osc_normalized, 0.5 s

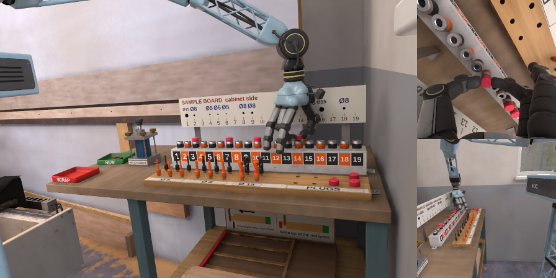R 523 -679 98, 2 -3 -100, -57 82 -3, 17, tips 0 -22 157, 30 96 176, 0 18 159, -30 95 176. Base. Camera -398 -556 311, 97 16 -20, 14 -98 -10

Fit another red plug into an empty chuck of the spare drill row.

[0.000, -0.001, -0.016, 0.000, 0.000, 0.000, 0.98, 0.000, -0.058, 0.030, 0.000, 0.000, 0.000, 0.000, 0.087, 0.058, 0.000, 0.000, 0.000, 0.000, 0.000, 0.000]
